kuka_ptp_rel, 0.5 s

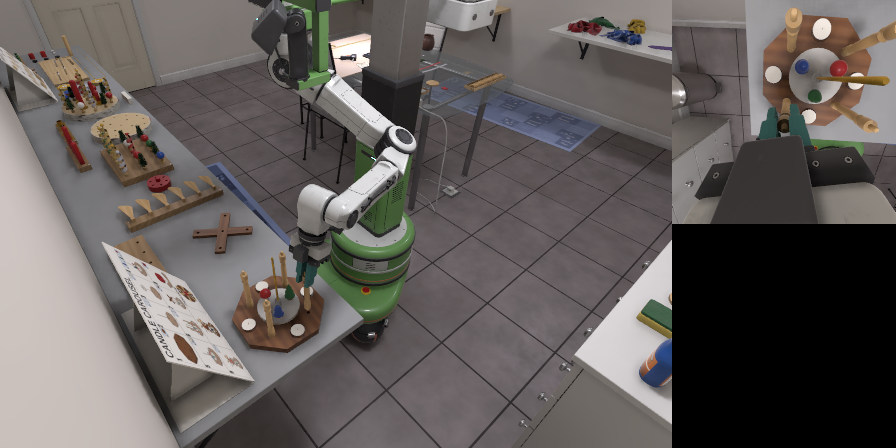R joints -120 62 93 103 -63 -78 4, 575 395 926, 25 6 -97, 23 -97 0, 18. Torso joints 515. Base. Camera 952 977 1718, -48 -58 -66, -78 63 1

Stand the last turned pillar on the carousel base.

PTP_REL {A1 0.06, A2 -0.89, A3 1.03, A4 -1.10, A5 1.12, A6 0.60, A7 0.51}
GRIP(0.0)
